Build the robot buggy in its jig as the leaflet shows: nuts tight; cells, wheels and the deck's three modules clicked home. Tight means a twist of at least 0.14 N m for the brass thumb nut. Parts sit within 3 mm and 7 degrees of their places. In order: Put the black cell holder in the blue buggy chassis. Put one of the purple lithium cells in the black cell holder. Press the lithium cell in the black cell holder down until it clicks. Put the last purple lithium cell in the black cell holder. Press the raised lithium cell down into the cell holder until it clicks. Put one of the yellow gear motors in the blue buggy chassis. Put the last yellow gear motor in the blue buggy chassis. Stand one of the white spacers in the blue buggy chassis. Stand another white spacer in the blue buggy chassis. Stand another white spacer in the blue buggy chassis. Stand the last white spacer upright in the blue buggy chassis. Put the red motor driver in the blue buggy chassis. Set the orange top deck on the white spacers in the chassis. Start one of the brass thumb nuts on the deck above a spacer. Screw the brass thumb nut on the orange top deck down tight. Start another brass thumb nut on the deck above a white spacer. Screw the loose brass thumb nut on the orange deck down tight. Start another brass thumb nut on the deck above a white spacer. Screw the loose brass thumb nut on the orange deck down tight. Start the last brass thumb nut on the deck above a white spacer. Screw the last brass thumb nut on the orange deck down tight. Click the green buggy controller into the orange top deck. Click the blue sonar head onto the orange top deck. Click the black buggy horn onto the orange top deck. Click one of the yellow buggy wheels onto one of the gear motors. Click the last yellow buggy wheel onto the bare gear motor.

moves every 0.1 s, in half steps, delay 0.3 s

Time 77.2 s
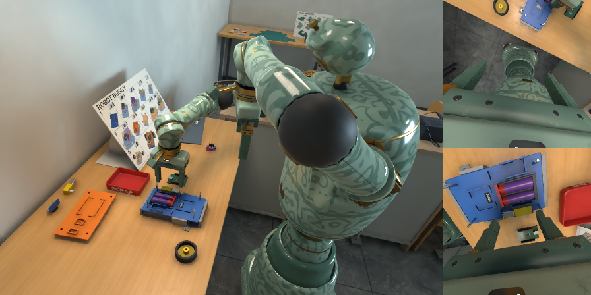C535 R470660421500600500402500521070e509605483 L520598395500600500501500600110e532542323

hold
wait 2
B502501502
B504504504
B507506506
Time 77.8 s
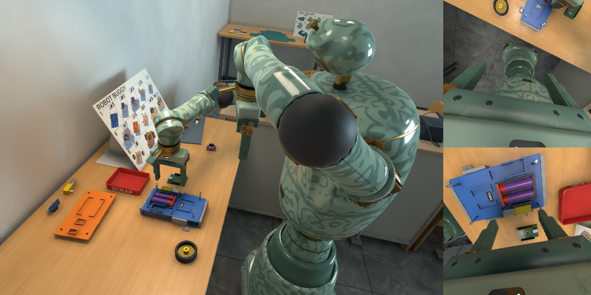C535 R470659421500600500402501521077e509605483 L520598395500600500501500600110e532542323

B509508508
B511510511
B513512513
B515513514
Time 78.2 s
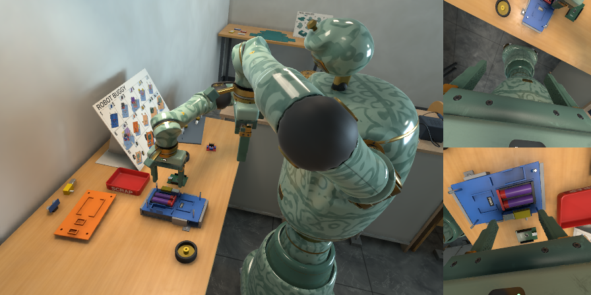C535 R467659416500600500402500519077e505605479 L517598390500600500499500600110e531542319

B517515516
B519517518
B520519520
B522520521
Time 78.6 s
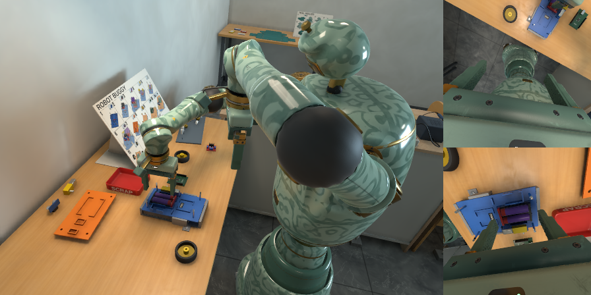C535 R462659406500600500401500516077e497605469 L513598382500600500496500600110e529542311

B523521522
B524522523
B525524524
B526524525
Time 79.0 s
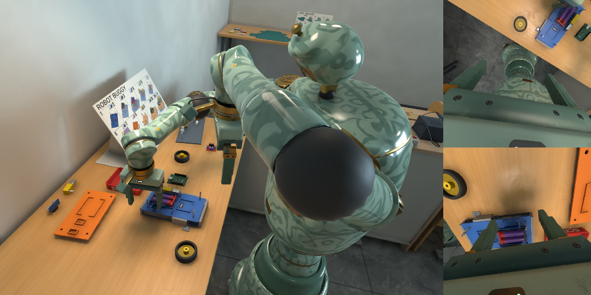C535 R454659389500600500400500510077e485605455 L506598369500600500490500599110e527542299

B526524525
B526524526
B526524525
B526524525
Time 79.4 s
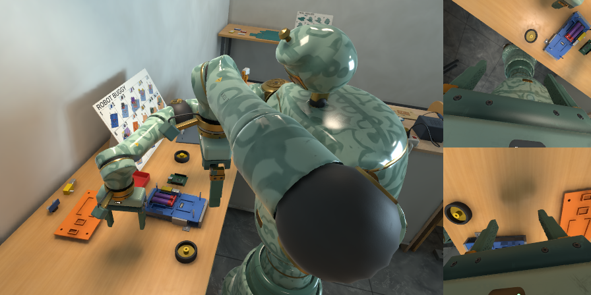C535 R444659365501600500400501502077e472605436 L498598349500600500482500598110e525542283

B526524525
B525523524
B524522523
B523521522
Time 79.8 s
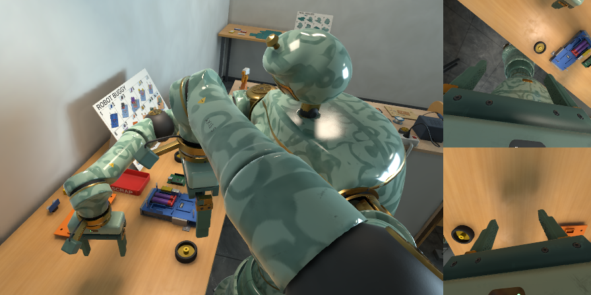C535 R438659346501600500400501495077e460605416 L493598334500600500475500597110e524542268

B522520521
B520518520
B518517518
B517515516
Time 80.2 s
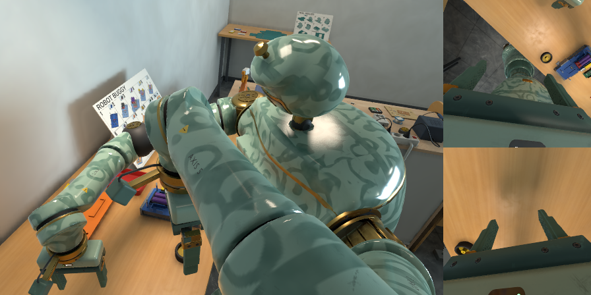C535 R434659327501600500401501489077e451605398 L489598318500600500469500595110e524542254

B515514514
B513512513
B511510510
B509507508
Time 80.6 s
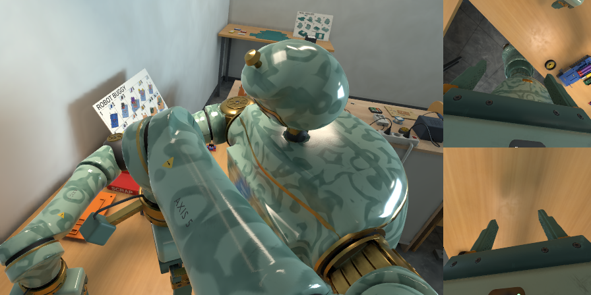C535 R431659311501600500401501483077e445605384 L487598305500600500464500593110e525542244

B506505506
B504503504
hold
hold
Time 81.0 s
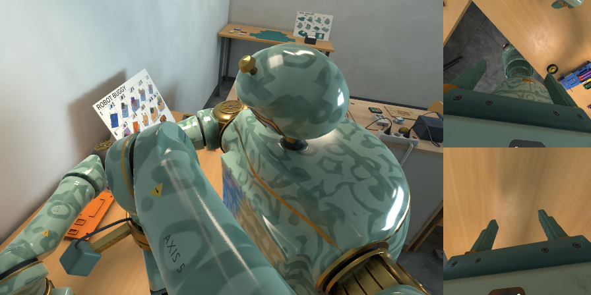C535 R430659304501600500402501481077e442605377 L486598300500600500462500592110e526542239

hold
R496498515500506500500
R488496533500514500500
R476496567500526500500
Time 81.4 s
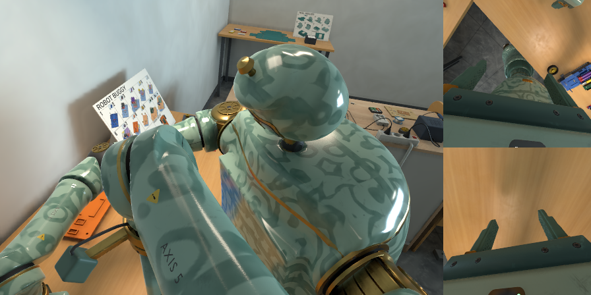C535 R430659304501600500402501481077e442605376 L486598299500600500462500592110e526542238

R464496594500536500500
R457498612500544500500
R456498617500548500500
R455500619500548500500
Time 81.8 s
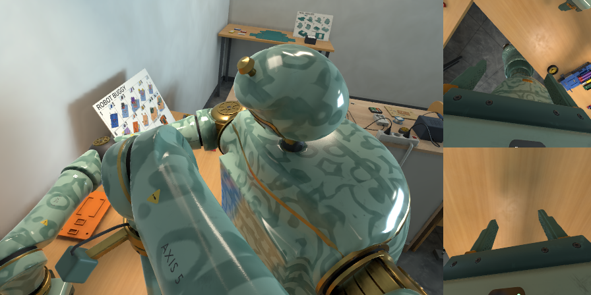C535 R425659316500600500400500498077e438606388 L486598299500600500462500592110e526542238

R457502618502548499500
R455504619502548499500
R455504619500548500500
R455504619500548500500
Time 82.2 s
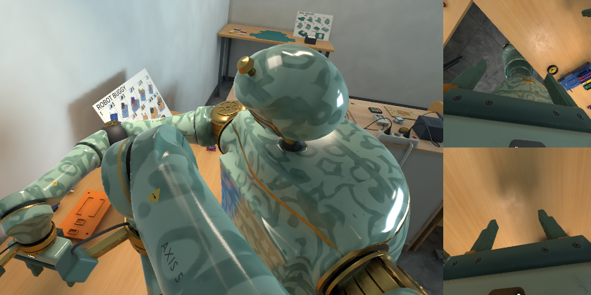C535 R416659341500600499405500532077e438607411 L486598299500600500462500592110e526542238

R456506617502546499500
R456508617502546499500
R455510619500548500500
R455512619501548502500
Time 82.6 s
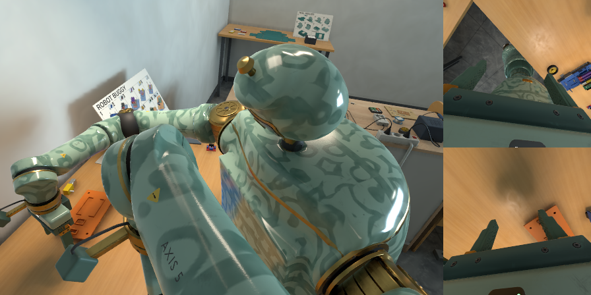C535 R406660365500600499422501563077e442608429 L486598299500600500462500592110e526542238

R455512619503548501500
R455514617503548501500
R455516617500548500500
R457520618500548500500
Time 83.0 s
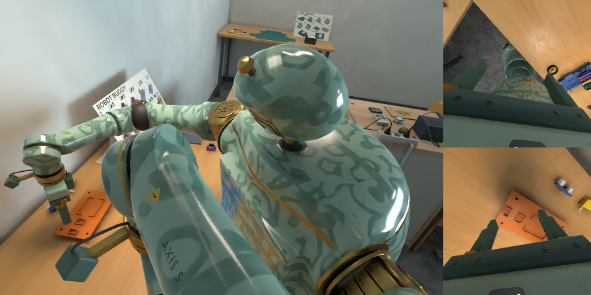C535 R397662390500600500448500585077e448607442 L486598299500600500462500592110e526542238

R456522617501548502500
R458528610501546502500
R463530596501542502500
R474528572503530501500
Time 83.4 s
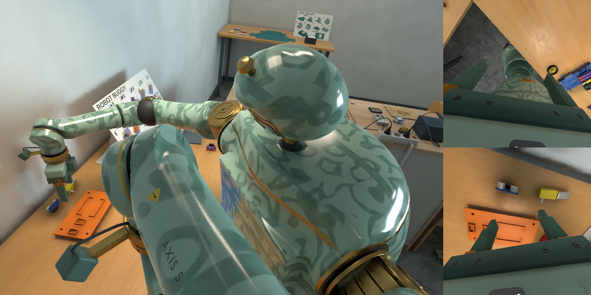C535 R387667415500600499481501598077e452607448 L486598299500600500462500592110e526542238

R484522544503520501500
R493510518
hold
R499500498500500500500
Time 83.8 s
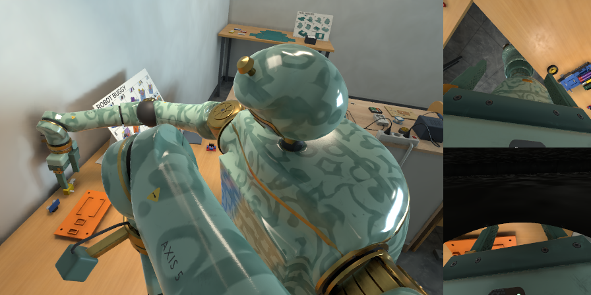C535 R381673431500600500504500600077e452609447 L486598299500600500462500592110e526542238

hold
hold
R502498499
hold
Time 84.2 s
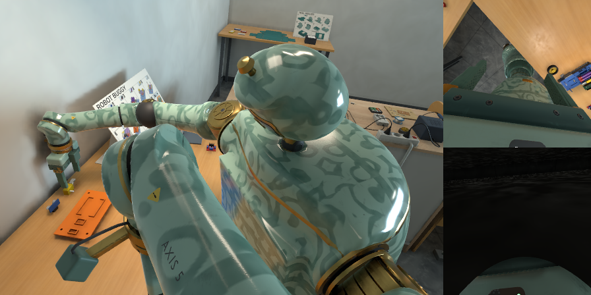C535 R381673431500600500506500600077e451609446 L486598299500600500462500592110e526542238

R499500494500498500500
R495504483
R493510479500498500500
R497514488
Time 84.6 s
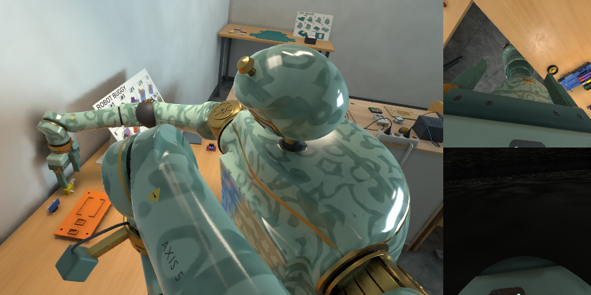C535 R381673430500600500505500600077e451609446 L486598299500600500462500592110e526542238

R499518498
R501518502
R500514500
hold
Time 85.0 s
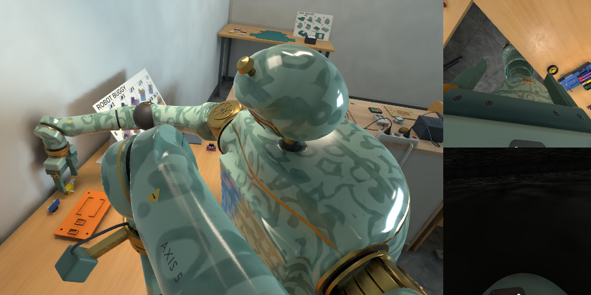C535 R380676428500600500504500600077e450611444 L486598299500600500462500592110e526542238

hold
hold
R503500501500498500460
R503500501500498500460
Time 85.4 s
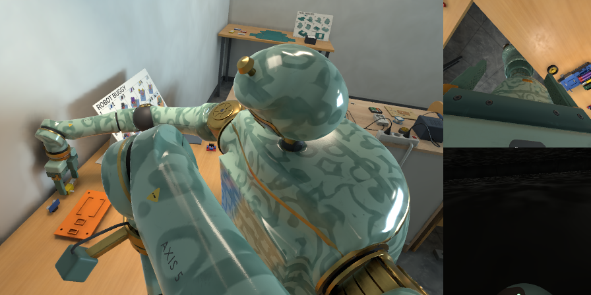C535 R380678428500600500505500600077e450612443 L486598299500600500462500592110e526542238

R500498500500500500460
R500498500500502500490
R500498500500500500490
R502500499501500502490
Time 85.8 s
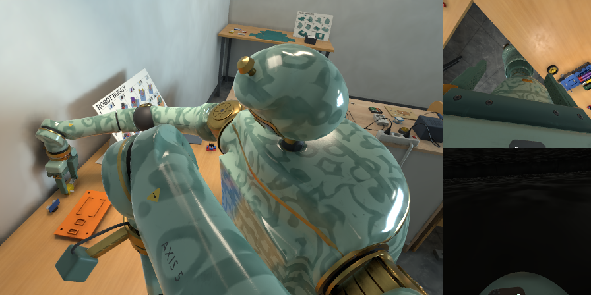C535 R380678428500600500504500600064e450612443 L486598299500600500462500592110e526542238

hold
R501498502500500500500
hold
hold
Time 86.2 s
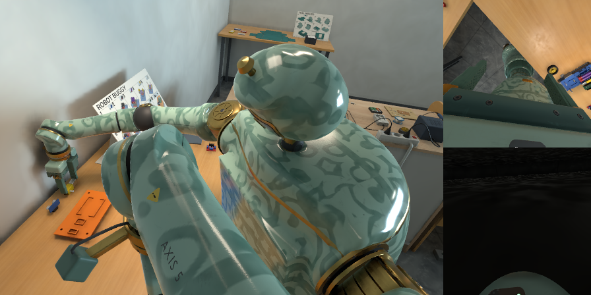C535 R380678428500600500504500600064e450612444 L486598299500600500462500592110e526542238

R502500499
hold
hold
hold
R500492500
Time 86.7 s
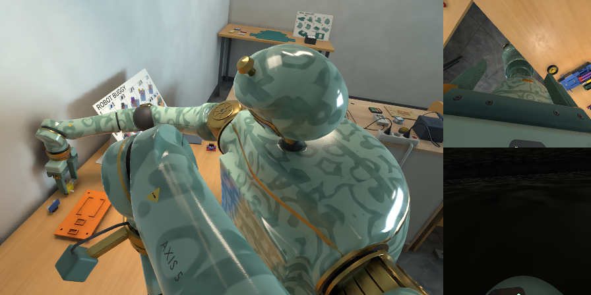C535 R380678428500600500504500600064e450612443 L486598299500600500462500592110e526542238

R502482499500498500500
R509466490500482500500
R518454477500462500500
R529454461500438500500
R538462451499420498500
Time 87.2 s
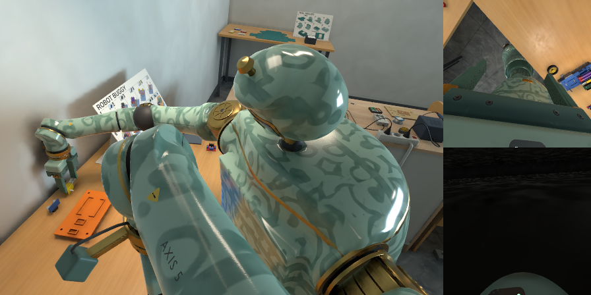C535 R380676428500600500502500600064e451610445 L486598299500600500462500592110e526542238

R541472443499410498500
R542476441499410498500
R544480440499408498500
R545482442499408498500
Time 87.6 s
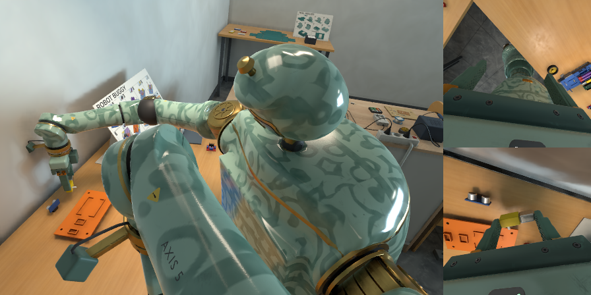C535 R387667418500600500449500586064e453606450 L486598299500600500462500592110e526542238

R545484442500410500500
R546486439500410500500
R544488440499410498500
R546488439499408498500
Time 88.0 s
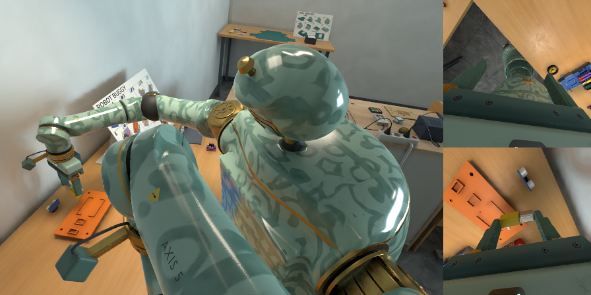C535 R396663406499600500407500536064e453604451 L486598299500600500462500592110e526542238

R544488440500410500500
R544490440500408500500
R544492440502410499500
R546492439501408497500
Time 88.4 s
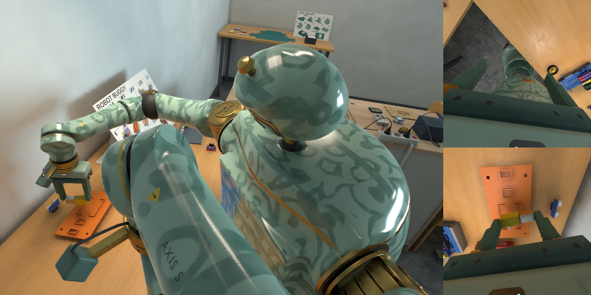C535 R406661393500600500404500471064e452602450 L486598299500600500462500592110e526542238

R546490439499408498500
R544492440499408498500
R544494440500410500500
R544494440500410500500
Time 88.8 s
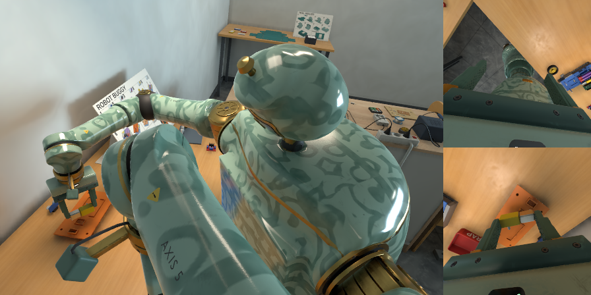C535 R415659380500600500443500418064e448601445 L486598299500600500462500592110e526542238

R544494440500410500500
R544494440500410500500
R546494439499410498500e478486453
R546494439499410498500e478482455
